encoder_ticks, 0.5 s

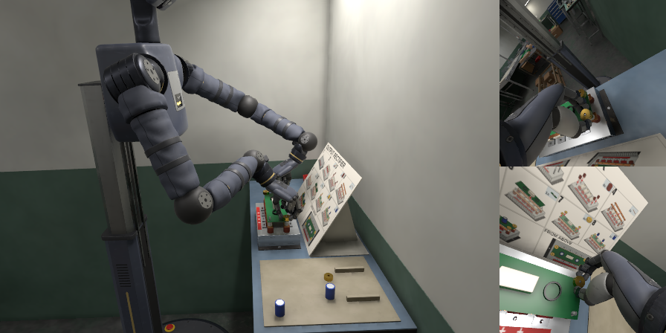R joints 23 17 -63 102 -8 -86 74, 453 -33 955, 0 1 -100, 98 -19 0, 18, tips 15 29 124, 24 62 125, 6 62 125, -10 43 56, -22 41 51. L joints 58 29 -84 67 95 -94 -133, 448 183 956, 0 -1 -100, 99 17 0, 18, tips 15 -31 124, 24 -64 125, 6 -63 125, -10 -42 56, -22 -41 51. Torso joints 923. Base. Camera 369 -1039 1475, -3 95 -32, 100 2 -4
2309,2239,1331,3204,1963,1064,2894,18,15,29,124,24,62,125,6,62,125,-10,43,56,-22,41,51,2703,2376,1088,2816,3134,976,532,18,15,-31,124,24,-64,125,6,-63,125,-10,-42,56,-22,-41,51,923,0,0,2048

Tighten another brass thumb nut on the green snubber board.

2280,2088,1402,3089,1838,861,3102,3,19,45,120,23,54,123,6,57,123,-10,42,56,-21,41,51,2747,2319,992,2830,3041,903,313,3,16,-46,119,22,-55,122,6,-57,123,-10,-43,56,-21,-41,51,924,0,0,2048
